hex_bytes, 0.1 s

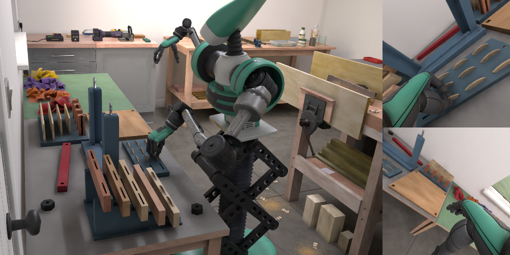R -100 436 2076, 0 100 0, -93 0 -36, 96, tips 15 -12 123, 21 106 124, 4 106 125, -13 107 122, -28 104 102. L -102 701 1473, 0 100 1, 92 0 38, 0, tips 15 -41 124, 22 -54 125, 9 -54 125, -10 -40 64, -21 -39 58. Base. Camera 737, 2 36 93, 100 -6 0

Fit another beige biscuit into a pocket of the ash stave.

8008008008008008000008008008008008008008008008008008008008008008008018037CF800800800FF98008008008008008008008008008008017F2800800800800800800
